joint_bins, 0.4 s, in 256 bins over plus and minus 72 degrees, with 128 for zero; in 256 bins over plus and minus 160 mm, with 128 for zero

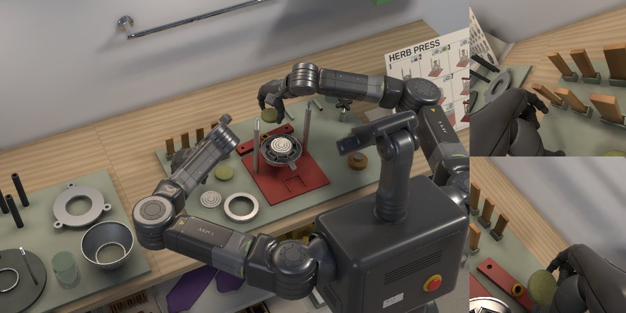R joints 98 20 -80 83 60 -75 50, 625 -18 117, 1 0 -100, 97 24 1, 34, tips 15 12 124, 15 79 126, 6 43 69, -10 41 61, -22 40 55. L joints 95 44 -90 102 51 -99 105, 562 265 40, 0 0 -100, -64 -77 0, 43, tips 15 -7 124, 15 -87 126, 6 -44 74, -10 -40 66, -22 -39 60. Torso joints 189. Base. Camera -571 635 1434, 61 -28 -74, -42 -91 -1

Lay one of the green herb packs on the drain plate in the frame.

131 131 129 158 127 110 155 51 128 128 128 128 128 128 128 128 128 128 128 128 128 128 128 128 128 128 128 128 128 128 114 128 128 128 128 128 128 128 128 128 128 128 128 128 128 128 129 128 128 128
